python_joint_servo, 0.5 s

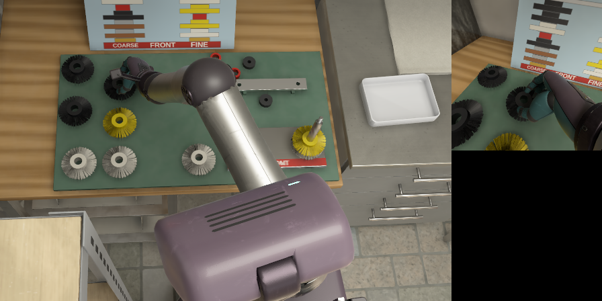R joints -23 72 2 76 0 -14 42, 663 316 38, 7 50 -87, 99 -14 0, 23, tips 16 20 124, 15 71 125, 7 44 72, -10 40 64, -21 39 57. Torso joints 847. Base. Camera -134 249 1411, 37 -13 -92, -15 -99 8
arm.servo_j([-0.407, 1.262, 0.031, 1.322, -0.007, -0.250, 0.734])
arm.gripper.move(0.023)
arm.move_thumb(0.016, 0.020, 0.124)
arm.move_index(0.015, 0.071, 0.125)
arm.move_middle(0.007, 0.044, 0.072)
arm.move_ring(-0.010, 0.040, 0.064)
arm.move_little(-0.021, 0.039, 0.057)
torso.move(0.847)
base.move(0.000, 0.000, 0.000)

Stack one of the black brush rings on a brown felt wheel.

arm.servo_j([-0.408, 1.144, 0.017, 1.439, 0.015, -0.244, 0.735])
arm.gripper.move(0.008)
arm.move_thumb(0.016, 0.030, 0.123)
arm.move_index(0.016, 0.060, 0.123)
arm.move_middle(0.007, 0.044, 0.066)
arm.move_ring(-0.009, 0.040, 0.058)
arm.move_little(-0.021, 0.040, 0.053)
